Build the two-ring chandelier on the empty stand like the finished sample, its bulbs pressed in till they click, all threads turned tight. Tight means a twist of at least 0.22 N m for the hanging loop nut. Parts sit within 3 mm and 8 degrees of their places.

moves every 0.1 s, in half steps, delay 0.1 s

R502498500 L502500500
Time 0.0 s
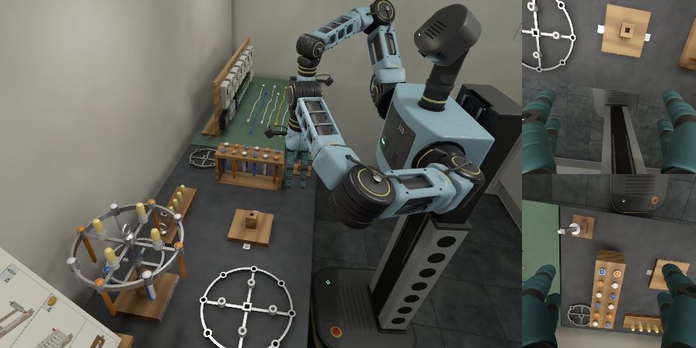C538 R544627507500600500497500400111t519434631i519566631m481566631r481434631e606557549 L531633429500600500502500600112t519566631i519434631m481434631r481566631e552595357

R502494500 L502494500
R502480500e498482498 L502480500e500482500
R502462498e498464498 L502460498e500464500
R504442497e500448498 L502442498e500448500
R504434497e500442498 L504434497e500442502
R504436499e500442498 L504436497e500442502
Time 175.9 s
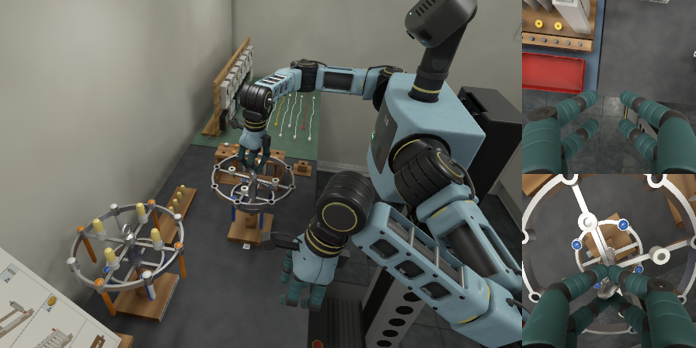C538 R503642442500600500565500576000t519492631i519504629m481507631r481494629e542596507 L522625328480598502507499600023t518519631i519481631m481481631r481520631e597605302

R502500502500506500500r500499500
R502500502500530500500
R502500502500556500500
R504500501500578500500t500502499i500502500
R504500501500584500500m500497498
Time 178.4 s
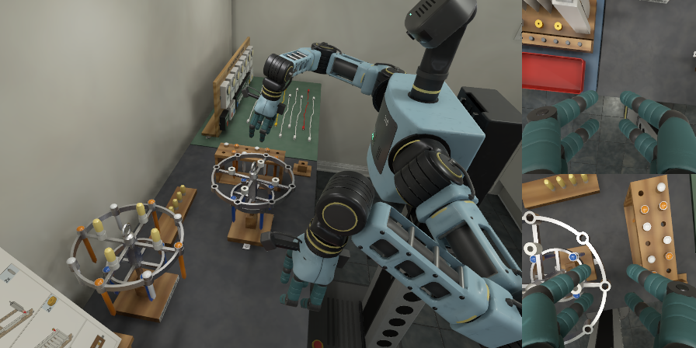C538 R507633479479597506531501595037t519473631i519527631m481526631r481474631e560590535 L522625328480598502507499600023t518519631i519481631m481481631r481520631e597605302

R524592624506460521500t500501500i500499500r500501500
R523596620505460519500t500501500i500499500
R523596618503460520500t500502500i500498500m500499500r500501500
R522592612503462520500t500501500i500499500
R519576594501468518500
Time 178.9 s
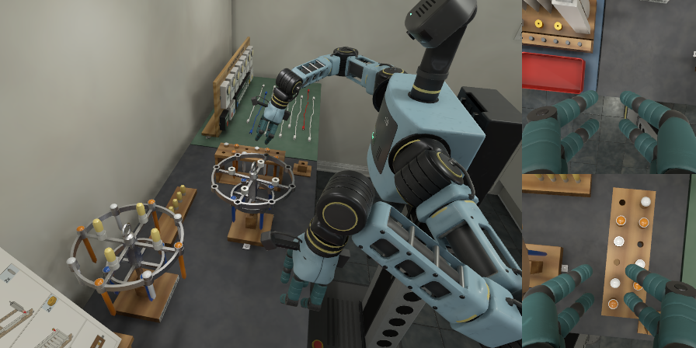C538 R511652502465594501504500600033t519475631i519525631m481525631r481475631e586597551 L522625328480598502507499600023t518519631i519481631m481481631r481520631e597605302

R515558573500476514500
R510534545
R506518523
hold
hold
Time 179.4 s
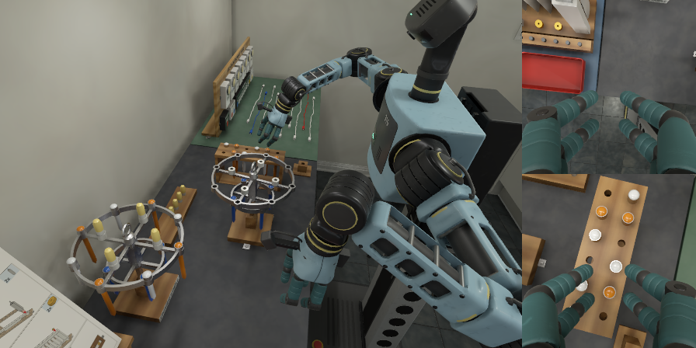C538 R513661514458591496491500600033t519475631i519525631m481525631r481475631e601597554 L522625329480598502507499600023t518519631i519481631m481481631r481520631e596605302

hold
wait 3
R502500498
hold
hold
hold
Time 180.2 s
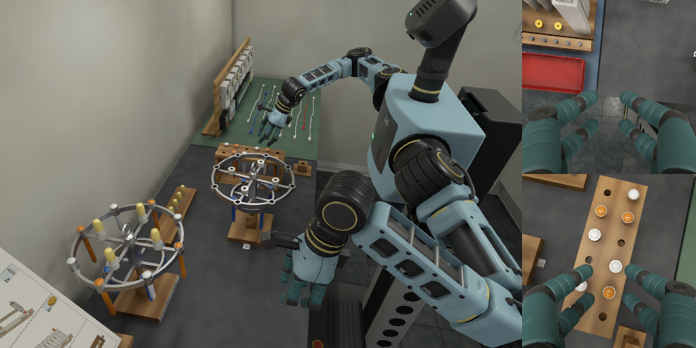C538 R513661514458591496491500600033t519475631i519525631m481525631r481475631e601598554 L522625328480598502507499600023t518519631i519481631m481481631r481520631e596605302

R502498500
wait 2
R502516500500498500500
R502532500
R502542500
R502542500
R502538500
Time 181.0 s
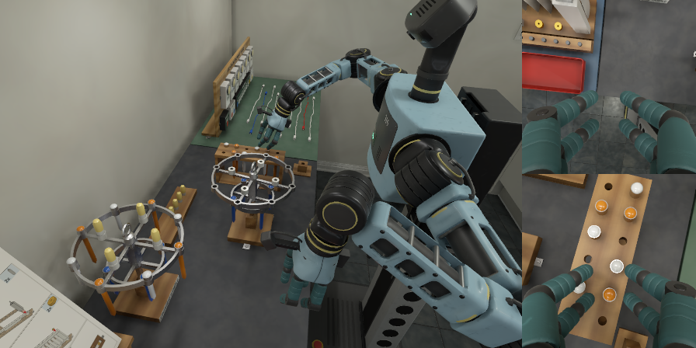C538 R512666513458591496491500600033t519475631i519525631m481525631r481475631e600598554 L522625328480598502507499600023t518519631i519481631m481481631r481520631e596605302

R502534500
R502524500
hold
hold
Rt500505500i500494500m500494500r500506500
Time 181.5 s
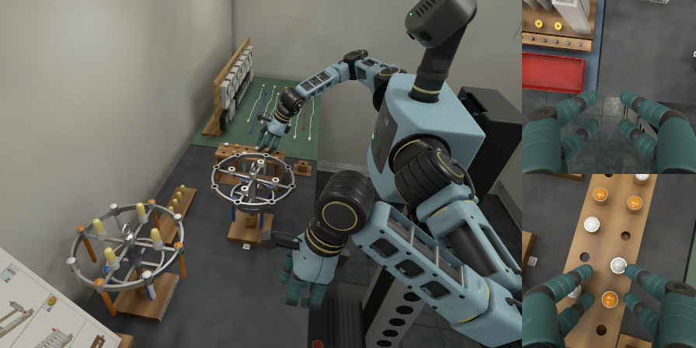C538 R513671513458591496490500600033t519475631i519525631m481525631r481475631e599600553 L522625329480598502507499600023t518519631i519481631m481481631r481520631e596605302

Ri500490500r500510500
Rt500505500i500495500m500494500r500505500
Rt500505500i500495500m500499500r500505500
Rt500505500i500497500r500504500
R502500500t500502499i500496499m500494498r500504499
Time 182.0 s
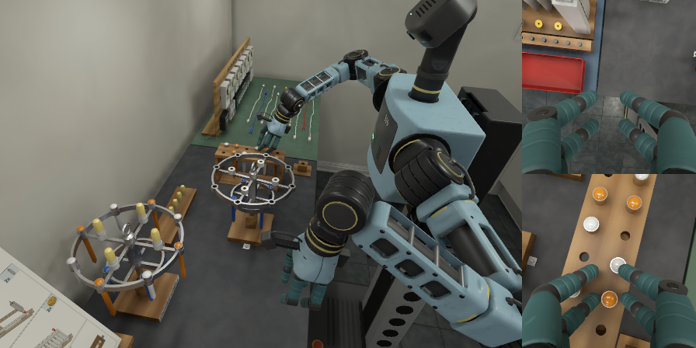C538 R513671514458591496490500600018t519482631i519517631m481521632r481483631e599600553 L522625329480598502507499600023t518519631i519481631m481481631r481520631e596605302

Rt500503498i500493497m500489497r500507497
hold
Rt500504499i500493498m500490497r500508498
Rt500504499i500494498m500490497r500509497
Rt500504499i500494498m500489496r500511496
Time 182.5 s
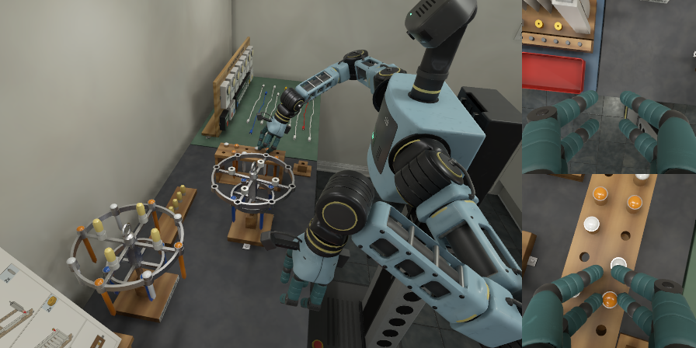C538 R513671513458591496490500600005t519487629i519509628m481516631r481485630e599600553 L522625328480598502507499600023t518519631i519481631m481481631r481520631e596605302

Rt500503499i500495498m500488496r500512496
hold
hold
R502494500
R502474500
R502450500t500495503i500510505m500498501r500499501
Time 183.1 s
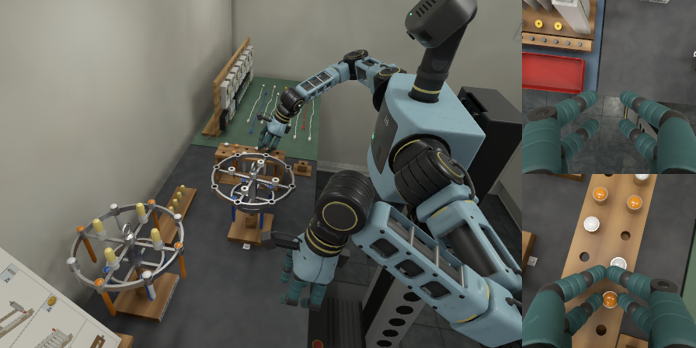C538 R513671513458591496490500600000t519490628i519504627m481516631r481486631e599600553 L522625328480598502507499600023t518519631i519481631m481481631r481520631e596605302

R502424500
R502410500i500509503m500497500
R502402500i500504501
R502400502m500496499r500502499
R502400500
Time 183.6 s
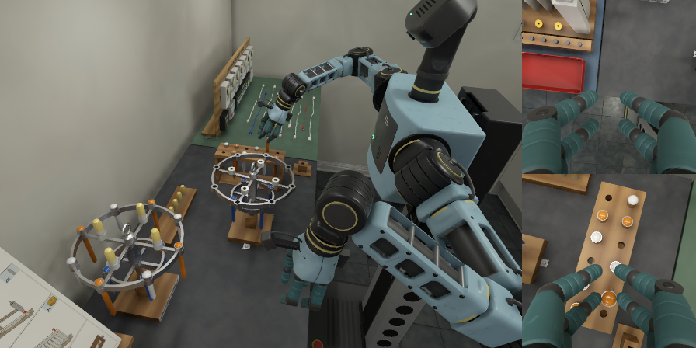C538 R513656513458591496491500600012t519485631i519514631m481516632r481483632e601597554 L522625328480598502507499600023t518519631i519481631m481481631r481520631e596605302

R502398500m500496499r500503499
R503396493
R507394481m500496499r500504499
R514392453r500505498e473478495
R519390426m500496498e457476495
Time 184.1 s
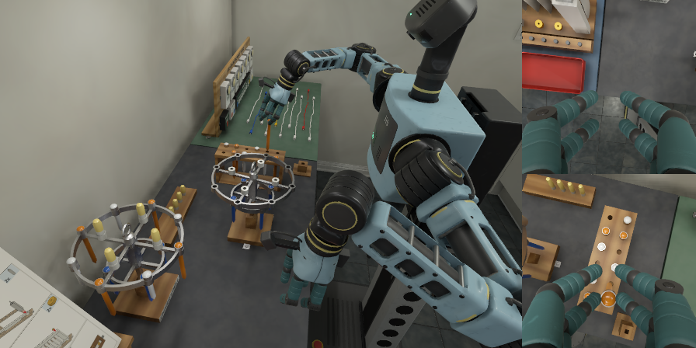C538 R513636512458591496491500600012t519485631i519514631m481515632r481483632e602594554 L522625329480598502507499600023t518519631i519481631m481481631r481520631e596605302

R526394404r500505498e437468489
R530400391m500495498r500505498
R533412378
R536426370r500505498
R539446361r500506498
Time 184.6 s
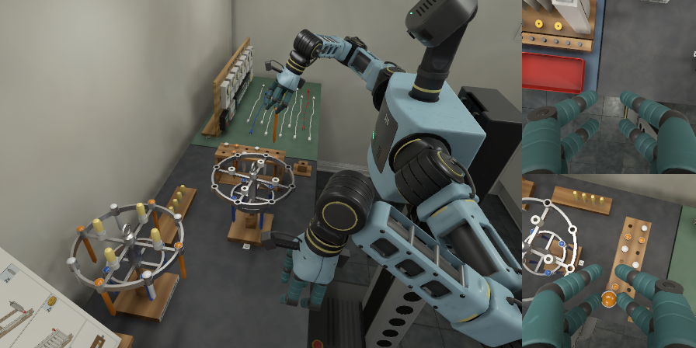C538 R518616493458591496491500600012t519485631i519514631m481516631r481484631e590588552 L522625328480598502507499600023t518519631i519481631m481481631r481520631e597605302

R539464355m500494498
R541480353
R541490351e385454415
R541496351r500507498
R541500351
